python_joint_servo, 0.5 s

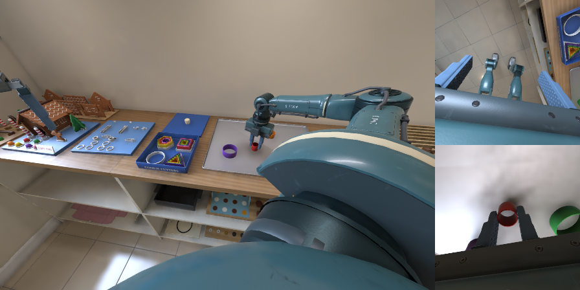R joints 72 96 -87 95 -89 76 -99, 326 -563 39, -1 0 -100, -99 -14 1, 31. L joints 123 12 -104 65 -58 98 -129, 511 57 323, 0 0 -100, 0 -100 0, 110. Torso joints 392. Base. Head -46 40. Camera 89 -61 479, 53 -55 -64, -72 -70 0
right.servo_j([1.262, 1.680, -1.516, 1.666, -1.561, 1.323, -1.720])
right.gripper.move(0.031)
left.servo_j([2.140, 0.211, -1.817, 1.128, -1.021, 1.711, -2.255])
left.gripper.move(0.110)
torso.move(0.392)
base.move(0.000, 0.000, 0.000)
head.move(-0.799, 0.700)

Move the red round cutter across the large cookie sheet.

right.servo_j([1.246, 1.672, -1.530, 1.659, -1.563, 1.293, -1.720])
right.gripper.move(0.041)
left.servo_j([2.140, 0.209, -1.817, 1.124, -1.021, 1.712, -2.256])
